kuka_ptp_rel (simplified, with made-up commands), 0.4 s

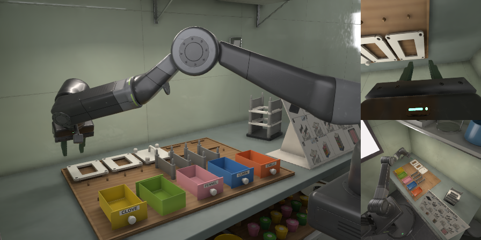R joints -43 79 25 -28 57 60, 772 464 107, 53 -5 -85, 9 100 0, 40. Torso joints 515. Base. Camera -141 702 410, 79 -57 -24, -59 -80 -3

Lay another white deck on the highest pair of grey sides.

PTP_REL {A1 0.02, A2 -0.10, A3 0.37, A4 0.34, A5 -0.54, A6 -0.25}
